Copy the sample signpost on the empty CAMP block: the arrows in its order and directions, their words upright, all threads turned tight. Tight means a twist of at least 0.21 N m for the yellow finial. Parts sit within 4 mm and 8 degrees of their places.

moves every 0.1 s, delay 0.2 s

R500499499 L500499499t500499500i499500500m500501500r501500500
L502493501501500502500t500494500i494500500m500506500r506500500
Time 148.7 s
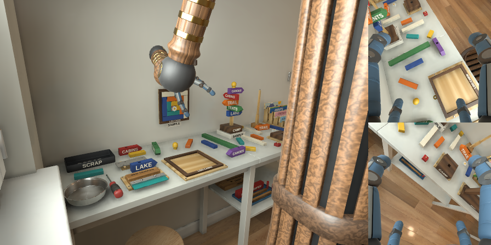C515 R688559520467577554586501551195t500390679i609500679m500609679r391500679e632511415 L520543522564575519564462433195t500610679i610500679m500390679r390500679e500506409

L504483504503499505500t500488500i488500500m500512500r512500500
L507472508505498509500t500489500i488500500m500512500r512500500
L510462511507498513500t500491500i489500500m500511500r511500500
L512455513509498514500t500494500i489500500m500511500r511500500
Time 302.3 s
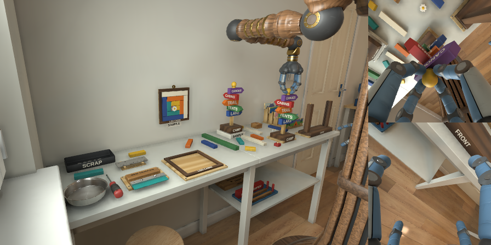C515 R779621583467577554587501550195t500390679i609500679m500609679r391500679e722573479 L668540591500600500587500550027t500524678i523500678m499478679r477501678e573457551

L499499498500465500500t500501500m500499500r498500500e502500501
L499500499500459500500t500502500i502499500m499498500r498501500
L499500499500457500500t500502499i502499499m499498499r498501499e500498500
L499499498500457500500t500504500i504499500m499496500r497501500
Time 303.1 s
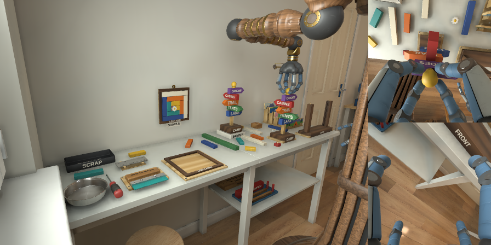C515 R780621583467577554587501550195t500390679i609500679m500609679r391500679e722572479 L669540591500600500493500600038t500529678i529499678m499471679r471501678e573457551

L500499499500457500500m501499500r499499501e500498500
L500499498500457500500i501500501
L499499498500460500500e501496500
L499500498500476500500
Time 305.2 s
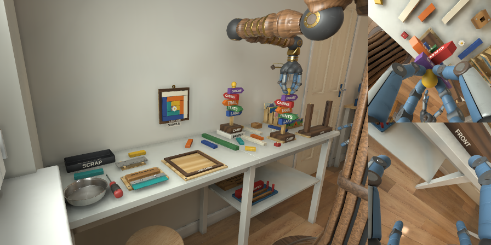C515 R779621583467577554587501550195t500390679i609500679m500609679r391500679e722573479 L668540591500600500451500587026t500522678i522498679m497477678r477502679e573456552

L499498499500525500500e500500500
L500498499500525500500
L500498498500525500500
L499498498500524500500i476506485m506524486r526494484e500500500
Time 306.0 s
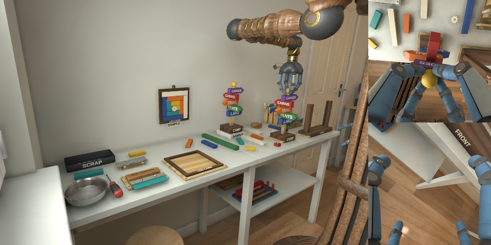C515 R780621583467577554587501550195t500390679i609500679m500609679r391500679e722573479 L669540591500600500517500599025t500522678i522496679m496477678r477504679e573457552

L499498498501510500500e501496500
L499498498501509500500t499485491i475512485r526488484
L499498498500509500500
L499499499500509500500t499485492i475512485m511524486r526487485
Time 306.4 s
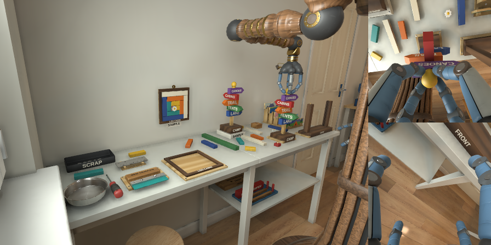C515 R779621583467577554587501550195t500390679i609500679m500609679r391500679e722573479 L669540591500600500537500593025t500522678i522497679m496477678r478504679e573457551

L500499499500509500500
L500499498500510500500t499485492m512524486
L499499498500510500500
L499499498500509500500
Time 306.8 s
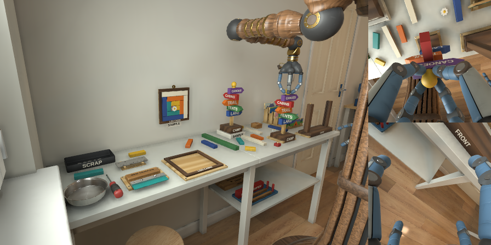C515 R779621583467577554587501550195t500390679i609500679m500609679r391500679e723574479 L669540591500600500549500587025t500522678i522499679m498477678r478501679e573457552

L499499499500509500500
L499499499500510500500
L499499498500510500500
L499499498500510500500e500497500
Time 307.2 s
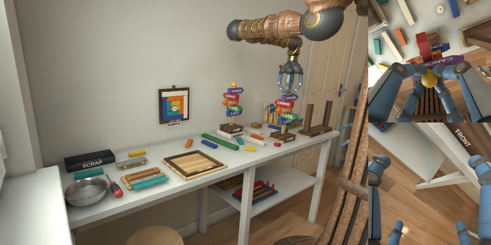C515 R780621583467577554587501550195t500390679i609500679m500609679r391500679e722574479 L669540591500600500559500581025t500522678i522499679m499477678r477501679e573458552

L499499498500510500500
L499499498501509500500
L499499498501509500500
L499499499500511500500t499484492i475511485m510524486r526489484
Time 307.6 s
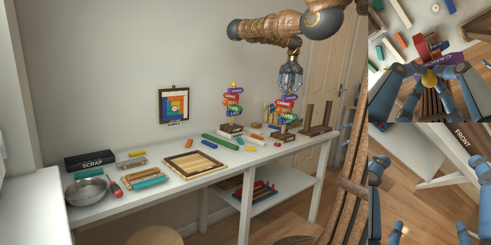C515 R780621583467577554587501550195t500390679i609500679m500609679r391500679e722573479 L669540591500600500569500573025t500522678i522499679m499477678r477501679e573457551

L499499498500499500500
hold
hold
hold
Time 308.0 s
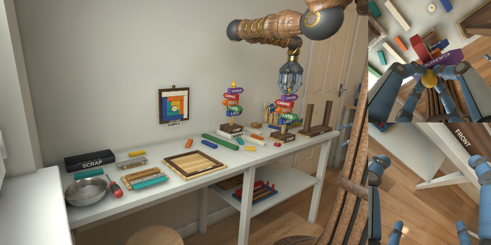C515 R779621583467577554587501550195t500390679i609500679m500609679r391500679e722573479 L669540591500600500570500571025t500522679i523501679m500477678r478499679e573458551

hold
L499499499500501500500t499488493i480504489m504518490r520496489
Lt500496498i493502497m502506497r507498497
Lt500501500i501500500m500499500r499500500
Lt500501500m500499500r499500500
Lt500502500i502501500m500499500r499500500
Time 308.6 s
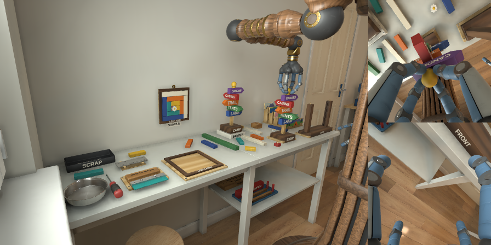C515 R779621583467577554587501550195t500390679i609500679m500609679r391500679e722573479 L669540591500600500570500571028t500524679i524500680m500476679r476499679e573458551

Lt500502499i502501499m501498499r498499499
Lt500505499i506500499m500495499r494500499
Lt500507500i507500499m500493500r492500499
Lt500505501i506499500r494501500
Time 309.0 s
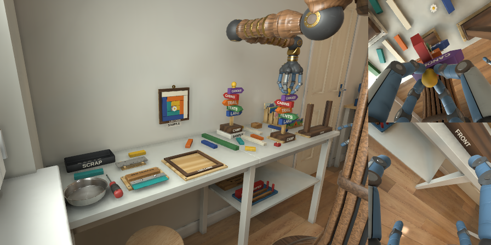C515 R779621583467577554587501550195t500390679i609500679m500609679r391500679e722573479 L668540591500600500571500571032t500526678i526501679m501474678r474498679e573458551

hold
Li501499500r500501500
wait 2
L500489498
L499478497501499500500e498486498
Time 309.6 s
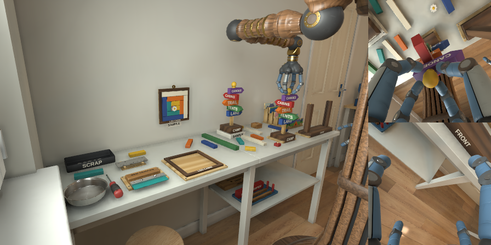C515 R779621583467577554587501550195t500390679i609500679m500609679r391500679e722573479 L668540591500600500571500571044t500532679i532500679m501468679r468500679e573458551

L493470492503495499500e490480493
L486469485506490498500e478480486
L476479477509483497500e466484478
L470490471512478496500
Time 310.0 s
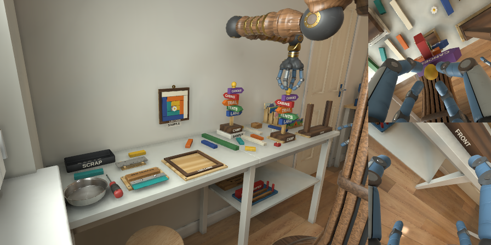C515 R780621583467577554586501550195t500390679i609500679m500609679r391500679e722573479 L667530590501600504567497574044t500532679i532500679m501468679r468500679e568450548

L468496469512477494500
L468497469512477493500
L470497470511478492500
L473497473509480492500e465502466
